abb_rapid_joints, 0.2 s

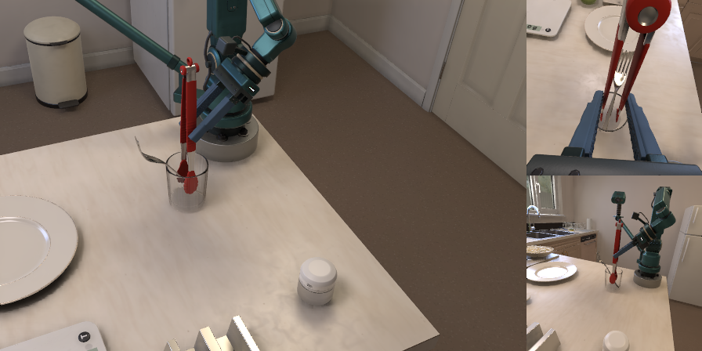R joints -47 -10 130 129 -71 110, 203 6 171, 53 -51 -68, -67 -75 4, 30. Camera 1050 360 823, -75 -19 -63, -30 95 8
MoveAbsJ [-47.1,-10.3,130.4,129.1,-70.7,110.4], vmax, fine, tool0;
g_MoveTo 30.4;

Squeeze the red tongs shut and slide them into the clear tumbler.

MoveAbsJ [-46.6,-7.4,133.2,127.2,-66.8,115.0], vmax, fine, tool0;
g_MoveTo 29.7;
